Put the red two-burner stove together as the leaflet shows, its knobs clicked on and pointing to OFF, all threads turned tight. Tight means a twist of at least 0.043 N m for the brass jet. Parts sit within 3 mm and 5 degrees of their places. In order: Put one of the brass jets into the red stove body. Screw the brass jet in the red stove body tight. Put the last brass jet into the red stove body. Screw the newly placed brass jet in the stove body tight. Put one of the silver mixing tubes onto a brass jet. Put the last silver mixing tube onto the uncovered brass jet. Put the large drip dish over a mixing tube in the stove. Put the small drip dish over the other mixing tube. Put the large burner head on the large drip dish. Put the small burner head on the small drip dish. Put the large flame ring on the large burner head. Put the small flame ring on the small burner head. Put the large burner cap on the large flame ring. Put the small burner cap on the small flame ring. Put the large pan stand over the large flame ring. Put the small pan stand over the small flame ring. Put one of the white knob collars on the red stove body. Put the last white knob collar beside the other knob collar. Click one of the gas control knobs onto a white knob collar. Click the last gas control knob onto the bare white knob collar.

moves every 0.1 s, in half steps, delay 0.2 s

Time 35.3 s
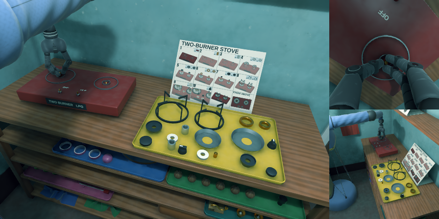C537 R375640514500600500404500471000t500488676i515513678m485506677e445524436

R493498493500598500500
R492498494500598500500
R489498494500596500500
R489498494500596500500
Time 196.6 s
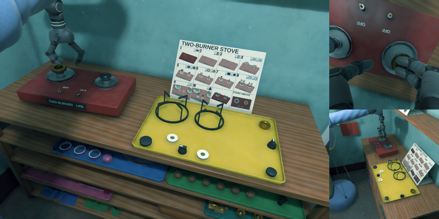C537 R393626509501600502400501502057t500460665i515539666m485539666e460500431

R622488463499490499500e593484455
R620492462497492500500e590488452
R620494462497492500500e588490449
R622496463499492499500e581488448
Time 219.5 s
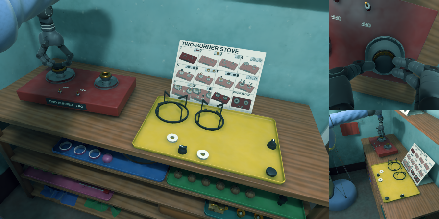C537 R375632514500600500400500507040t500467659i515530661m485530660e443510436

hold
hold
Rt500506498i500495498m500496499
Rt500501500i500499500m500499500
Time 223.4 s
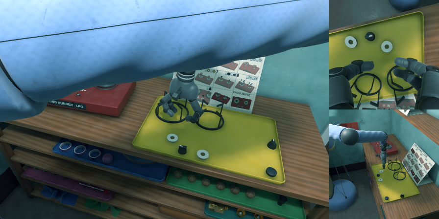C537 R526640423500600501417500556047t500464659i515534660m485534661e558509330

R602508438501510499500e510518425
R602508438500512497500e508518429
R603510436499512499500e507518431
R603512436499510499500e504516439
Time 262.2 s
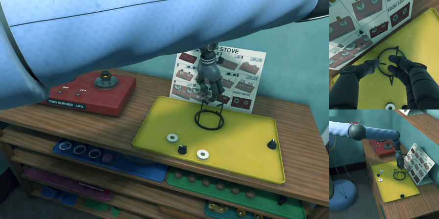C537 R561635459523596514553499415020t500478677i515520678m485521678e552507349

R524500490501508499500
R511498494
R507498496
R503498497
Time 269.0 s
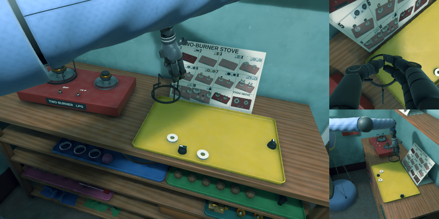C537 R517621477523597512548499412000t500489676i515509677m485510678e539502373

R402460535499498501500e443462559
R404460534499498501500e445472555
R404458534499498501500e434458558
R405456535499498501500e429454557
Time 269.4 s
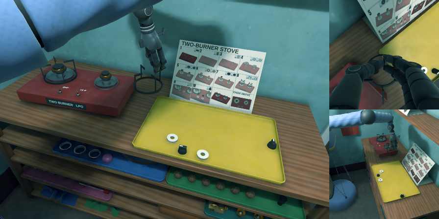C537 R496615485523597511550498413000t500489676i515509677m485510678e528494386

R404456534497498503500e425454555
R405460533e421454554
R405466535499498501500e425474552
R407478534e431492550
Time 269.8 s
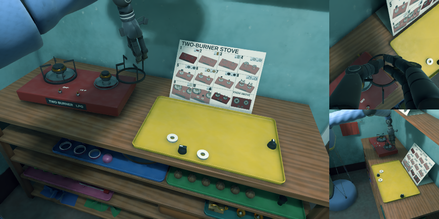C537 R476607493522597510551498414000t500489676i515509677m485510678e513484398

R415490531499498501500e438504545
R419494530
R429500526
R438504520500498500500
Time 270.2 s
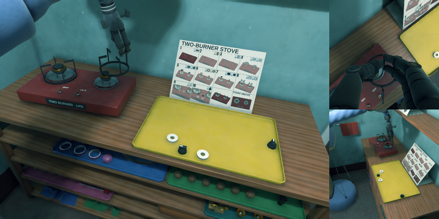C537 R456603501521597510552497415000t500489676i515509677m485510678e497479408

R455512514
R469522509
R484532504
R494536500500500503500
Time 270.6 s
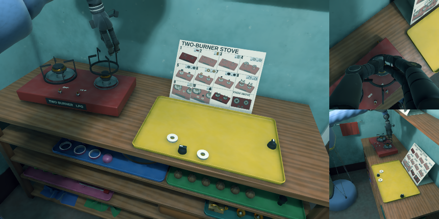C537 R445606505522597510553497415000t500489676i515509677m485510678e487481415

R499532499
R499522499
R496512499
R494506497
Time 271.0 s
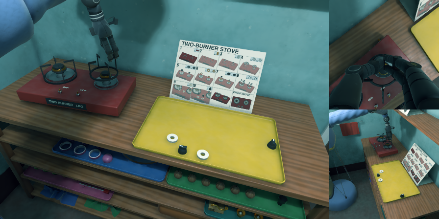C537 R444614506521597510553497415000t500489676i515509677m485510678e486487417

hold
hold
R499496499
hold
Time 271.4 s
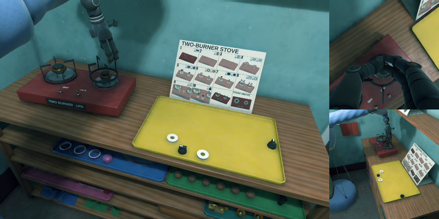C537 R444615506521597510553497415000t500489676i515509677m485510678e486488418

hold
hold
R501508499497502500500
R503520500496504499500
R503526500496504499500
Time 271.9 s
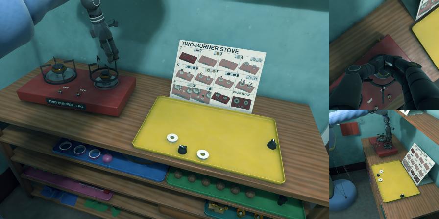C537 R444616506521597510553497415000t500489676i515509677m485510678e486488418

R501522501496504499500
R499518499
R499514499
R499512499
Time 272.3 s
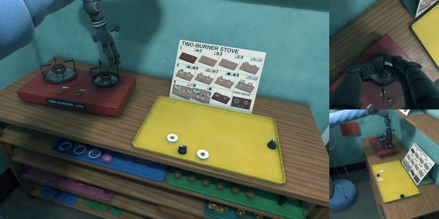C537 R445622506522597506550494414000t500489676i515509677m485510678e484493420

R499512499
R497512497
R497510497
R496506499
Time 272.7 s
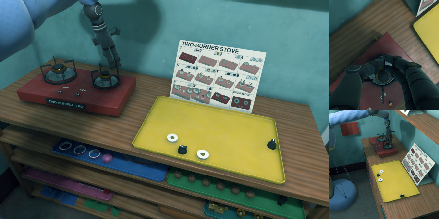C537 R445626506522597506550494414000t500489676i515509677m485510678e484495421

hold
R499500499
Rt500520490m500481490
hold
hold
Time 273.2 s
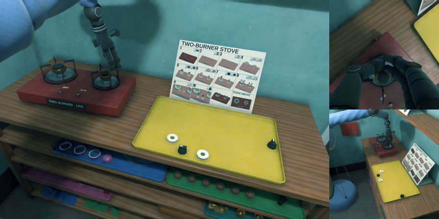C537 R445627506522597506550494414000t500490676i515509677m485510678e484496421

R499502499t500514494i500489496m500487494
Rt500496503i500511505m500508504
Rt500461511i500538509m500532508
Rt500431505i500567504m500561505
Rt500437499i500568495m500559500
R497496497
Rt500479493m500527493
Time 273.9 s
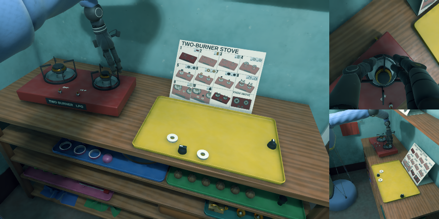C537 R445627506522597506550494414069t500453686i515546687m485541686e484497421

hold
Rt500491496m500510496
R503488492500506500500t500506499i500492500m500495499
R514470477499514501500t500511500i500488500m500489499
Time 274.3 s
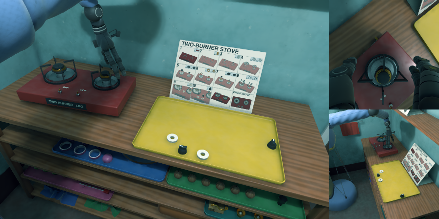C537 R445627506522597506550494414152t500411678i515590678m485587680e484497421

R527460465500522503500t500512499i500489499m500490499e533480479
R534462458500528503500t500509499i500490499m500491499e530460473
R541474448499534504500t500507500i500489500m500489500e531462472
R545488441499540504500t500506500i500488500m500488500
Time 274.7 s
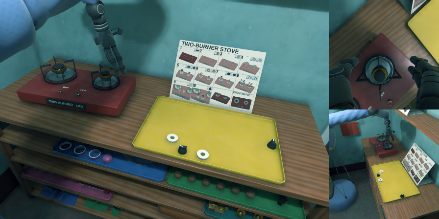C537 R449623502521598504541494409136t500420677i515578678m485578678e489493418

R552510433499544504500t500506500i500488500m500488500
R555534431500544506500t500507500i500488500m500488500
R557550429500546506500t500508500i500488500m500488500
R561556425500550506500t500508500i500488500m500488500
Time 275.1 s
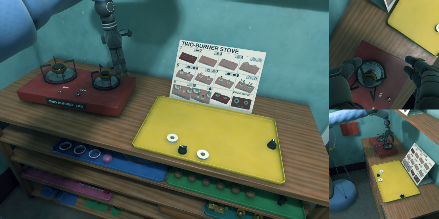C537 R459621489518598498514496401114t500428677i515564678m485565678e500489410

R561558419501552507500t500509500i500488497m500488498e581550442
R565556415503554506500t500509500i500488492m500488493
R566550414503554506500t500510500i500487485m500488487
R569548414504556504500t500509500i500488486m500488485
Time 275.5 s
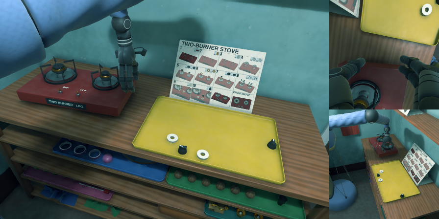C537 R473633473512599494477497403089t500438677i515549677m485550678e518499398

R569542414504558504500t500510496i500496492m500491489
R569536411504558504500t500512490i500497497m500497495e576538398
R571530409504558504500t500512485i500498498m500498498e569532394
R573526407506560503500t500512486i500497499m500499500e568532381
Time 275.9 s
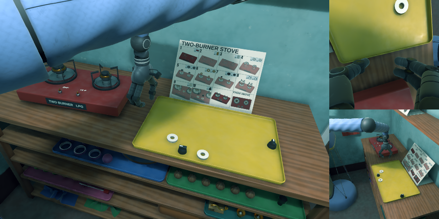C537 R488644454506600494438499421061t500450676i515534662m485533662e536509379

R569522411507558501500t500508497i500498499m500496499e561542380
R562518418504552501500t500496504i500499500m500499500e552542385
R552514431503544500500t500499499
R540512446503534500500t500501495
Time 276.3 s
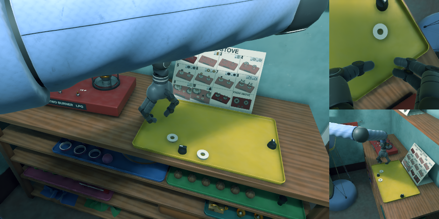C537 R504651434501600497411500455043t500466661i515532660m485531660e551516353

R525506463503524500500t500503496i500499500
R518504476501516499500t500505498i500495498m500496498
R511502483501510499500t500501499i500501500m500501500
R506500489500506500500t500501500i500501501
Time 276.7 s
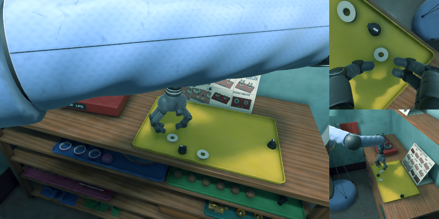C537 R514654422500600500402500481043t500466659i515531660m485531660e558521336

R501498493500504500500
Ri500501500
hold
hold
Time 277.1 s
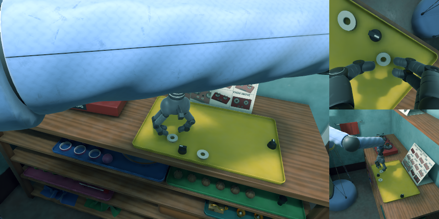C537 R516655420500600500401500487041t500467659i515531660m485531660e559521332

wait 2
R500518500
R504538501
R503542500e497518511
R500532500
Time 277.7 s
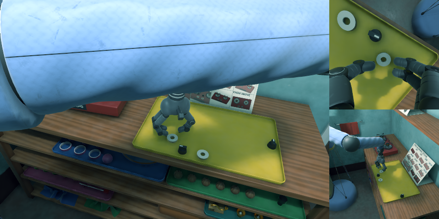C537 R516656420500600500401500487041t500468659i515531660m485531660e558522333

R497516500
hold
hold
Rt500505499i500496500m500496500
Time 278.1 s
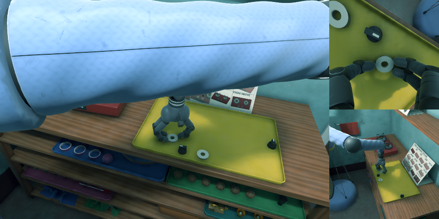C537 R517664420500600500401500487041t500468659i515531660m485531660e558525335

R499498499i500495500m500495500
Rt500505499i500495500
Rt500499500i500499500m500495500
Rm500499500
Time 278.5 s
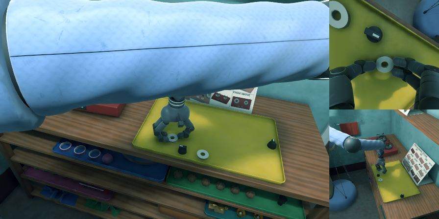C537 R517664420500600500401500487035t500471658i515528660m485529660e558525335

Rt500502499i500497499m500498499
Rt500504498
Rt500502499i500499499
Ri500498499
Rt500503499i500497499m500498499
hold
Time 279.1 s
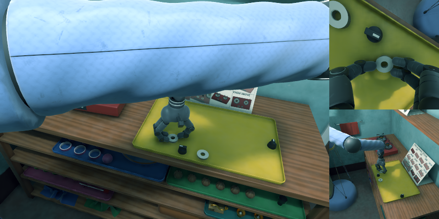C537 R517664420500600500401500487034t500471658i515528660m485527660e558525335

R497494500t500504499i500496499m500497499
R493482501500502500500
R484468504
R465462513
R442462527500502500500
R421462540
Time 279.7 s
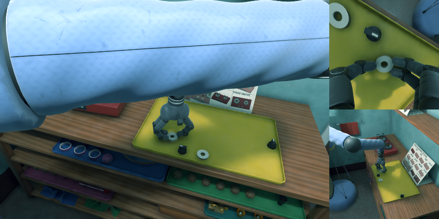C537 R515661421500600500401500488034t500471659i515527660m485526660e558524335

R404462545499504499500
R394460550499504499500e465480592
R391462550500504500500e459478592
R391462550500504500500t500506498i500495499m500496499e458486591
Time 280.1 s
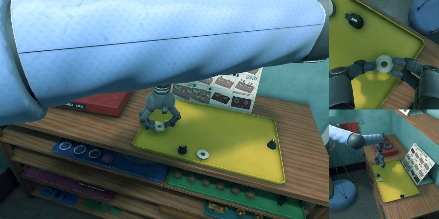C537 R499653428500600500400500490034t500471659i515527660m485526660e554522347

R393466548499504501500t500506497i500494498e453492589
R393466551499504501500m500495498
R391474550500504500500i500495498m500496498
R390474551500506500500t500505498m500496499
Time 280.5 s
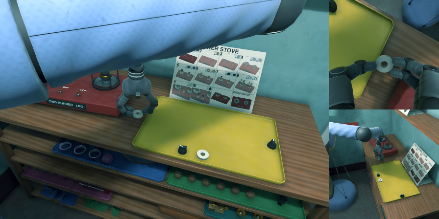C537 R476645440501600500400501493034t500471659i515528660m485526660e544517368

R390474551e432494585
R390478551501504501500e421478588
R390480551500504500500e417462586
R388480552500504500500m500496498e410470585
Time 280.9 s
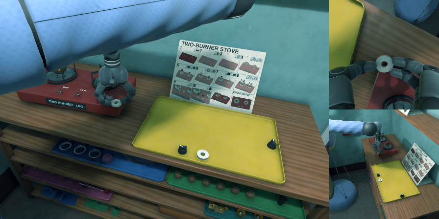C537 R453640451500600500400500497034t500471659i515528660m485526660e530517388

R388488552500504500500t500506497i500494498e411494578
R391490552501506501500t500504498i500495498m500497498e415508568
R390492551501506501500e408506567
R390494551e394480567
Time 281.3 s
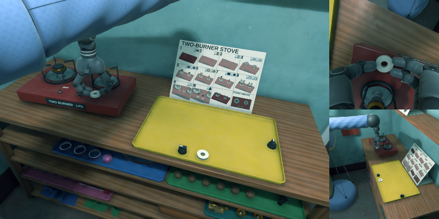C537 R428637463501600499400501500034t500471659i515528660m485526660e510511407

R394496550503504500500m500497499e397478558
R405498544503504500500t500505498e415500545
R418502537501504501500t500506497m500496498e427514537
R435502528i500494498e441514528
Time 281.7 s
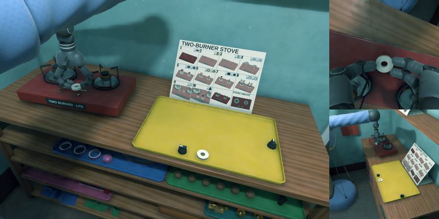C537 R405636475501600500400501504034t500471659i515527660m485526660e488508421

R449502523i500495499m500496499
R463500517t500505498m500497499
R473500510501502499500
R482500504
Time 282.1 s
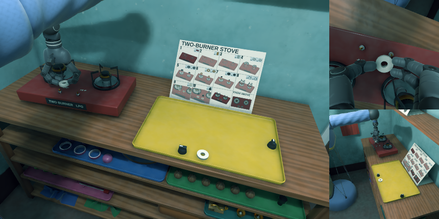C537 R390637482500600500400500506034t500471659i515527660m485526660e474510427

R489498503
hold
R497498500
hold
